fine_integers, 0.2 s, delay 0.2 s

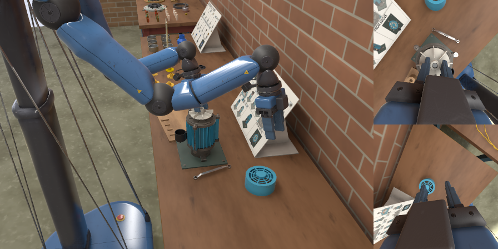R 652 -334 321, 17 -19 -97, -74 -67 0, 46. L 487 2 226, 19 -32 -93, -86 -51 -1, 29. Base. Camera 284 -1138 906, 11 83 -55, 99 -14 -2
65183,-33351,32086,27526,-12194,3594,4647,48712,240,22570,25326,-14524,4912,2922,0,0,0

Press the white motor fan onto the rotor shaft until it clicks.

65266,-32685,31230,27525,-12193,3590,4647,48348,1309,24386,25441,-14369,4927,2926,-7,0,-1
